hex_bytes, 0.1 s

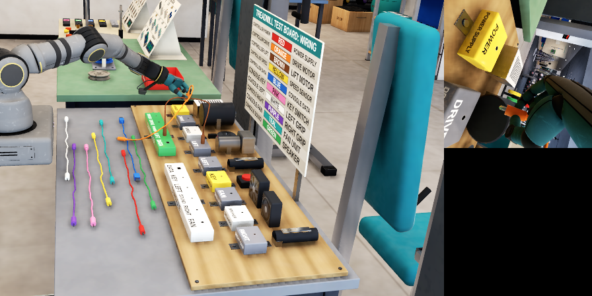R -71 635 1979, 72 58 -38, 47 0 88, 1, tips 13 29 90, 16 47 91, 5 38 52. Base. Camera 1542, 3 38 92, 100 -7 0

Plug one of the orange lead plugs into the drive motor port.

82B7C9859800800800FFF800800800800800800800800800800800800
